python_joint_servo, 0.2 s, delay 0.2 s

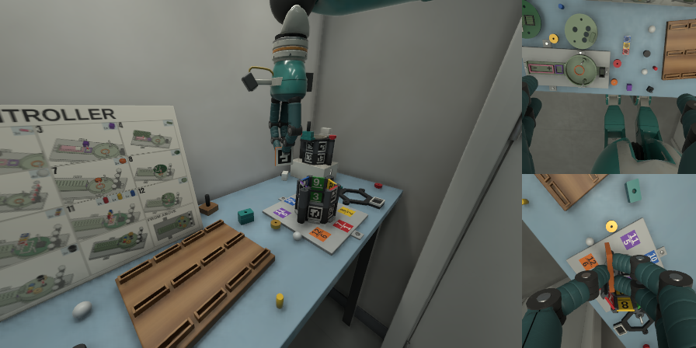R joints 93 90 -81 116 99 -81 72, 409 -338 214, 3 -3 -100, 90 -44 4, 0, tips 0 -7 145, 12 9 146, -12 9 146. L joints 121 64 -89 107 -64 86 -24, 415 143 322, 0 0 -100, 0 -100 0, 126, tips 0 75 145, 12 -74 147, -12 -74 147. Torso joints 476. Base. Head -42 21. Camera 177 -62 288, 69 -63 -36, -67 -74 0
right.servo_j([1.631, 1.572, -1.416, 2.021, 1.730, -1.422, 1.248])
right.gripper.move(0.000)
right.move_thumb(0.000, -0.007, 0.145)
right.move_index(0.012, 0.009, 0.146)
right.move_middle(-0.012, 0.009, 0.146)
left.servo_j([2.114, 1.122, -1.551, 1.872, -1.110, 1.503, -0.424])
left.gripper.move(0.126)
left.move_thumb(0.000, 0.075, 0.145)
left.move_index(0.012, -0.074, 0.147)
left.move_middle(-0.012, -0.074, 0.147)
torso.move(0.476)
base.move(0.000, 0.000, 0.000)
head.move(-0.734, 0.366)

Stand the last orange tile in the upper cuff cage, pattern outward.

right.servo_j([1.507, 1.767, -1.462, 2.074, 1.658, -1.307, 1.612])
right.move_thumb(0.000, 0.024, 0.124)
right.move_index(0.012, -0.017, 0.132)
right.move_middle(-0.012, -0.016, 0.132)
left.servo_j([2.114, 1.122, -1.552, 1.871, -1.110, 1.503, -0.426])
